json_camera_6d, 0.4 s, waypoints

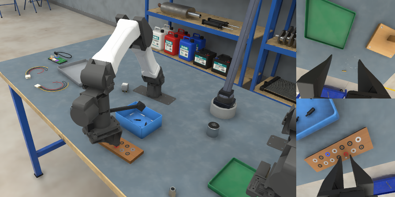R -106 138 855, -2 85 52, 57 44 -69, 24. L 302 218 593, 1 83 56, 80 33 -50, 75. Camera 606, 2 -85 -53
{"right": {"position": [-0.106, 0.138, 0.855], "rotation": [0.822, -0.286, 0.493, 0.570, 0.439, -0.695], "gripper": 0.024}, "left": {"position": [0.302, 0.218, 0.593], "rotation": [0.600, -0.450, 0.662, 0.800, 0.329, -0.501], "gripper": 0.075}}

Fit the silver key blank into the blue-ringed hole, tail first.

{"right": {"position": [-0.105, 0.142, 0.861], "rotation": [0.824, -0.288, 0.489, 0.567, 0.443, -0.695], "gripper": 0.024}, "left": {"position": [0.302, 0.218, 0.593], "rotation": [0.600, -0.450, 0.662, 0.800, 0.329, -0.501], "gripper": 0.075}}
